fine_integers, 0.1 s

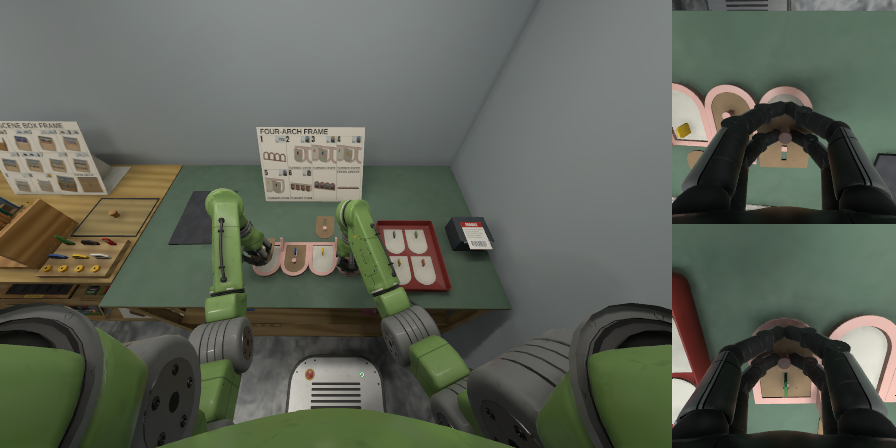R 445 -50 30, -11 -2 -99, 1 100 -2, 0, tips 18 -6 146, 18 7 146, -18 13 147, -18 -13 147. L 443 252 86, -5 -7 -100, 0 100 -7, 0, tips 18 7 146, 18 -4 146, -18 -10 146, -18 14 146. Base. Head 0 54. Camera 106 1 751, 58 0 -81, 0 -100 0
44506,-4992,3000,-184,-30281,246,0,1815,-575,14624,1842,731,14611,-1842,1256,14656,-1842,-1277,14682,44326,25234,8626,-87,-30857,1081,0,1824,652,14593,1842,-439,14597,-1842,-998,14589,-1842,1358,14575,0,0,0,5,9481

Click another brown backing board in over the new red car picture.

44486,-5039,2982,-184,-30287,248,959,1815,-1675,14624,1842,1631,14611,-1842,1656,14556,-1842,-1577,14582,44314,25238,8636,-88,-30861,1082,0,1824,-273,14149,1842,1068,13837,-1842,462,13940,-1842,-128,13949,-1,18,2,3,9478
